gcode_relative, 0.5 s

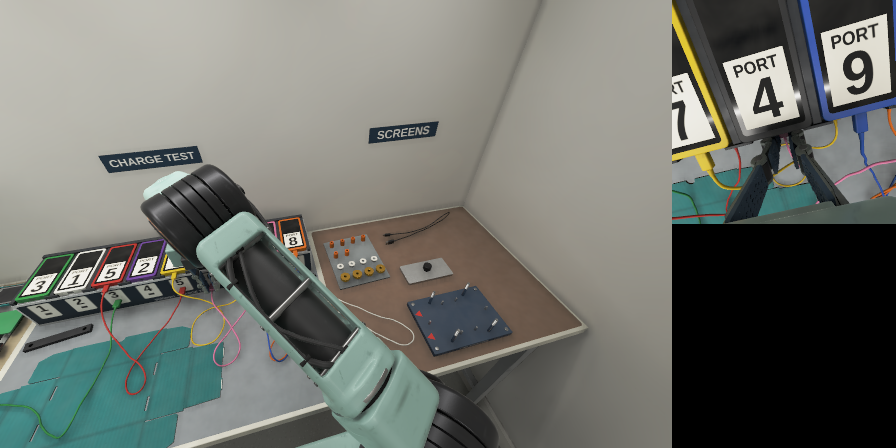R 544 348 62, -1 0 -100, 1 -100 0, 15. Base. Camera 1 114 699, 73 -19 -65, -25 -97 0

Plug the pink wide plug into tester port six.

G91 G1 X12.0 Y-0.1 Z0.2 A0.0 B0.0 C0.0 S0.3
M100 (base) -0.3 -0.1 0.0
